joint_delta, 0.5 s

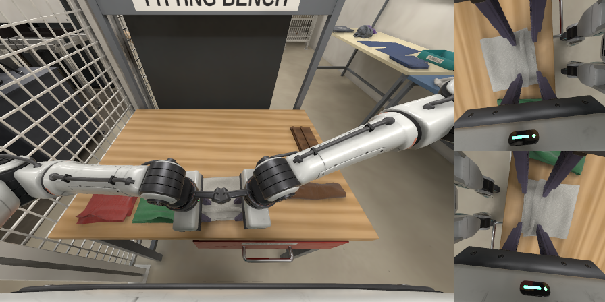R joints 96 26 -114 130 67 -63 17, 322 -37 894, 15 18 -97, 99 4 16, 40. L joints 65 36 -86 133 58 -87 7, 319 63 894, 16 -17 -97, -99 -3 -16, 40. Torso joints 406. Base. Head 0 49. Camera 148 0 1373, 66 0 -75, 0 -100 0

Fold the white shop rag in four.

R529513520485599509443500 L521500536485586489482500 T502 B500500500 E500500
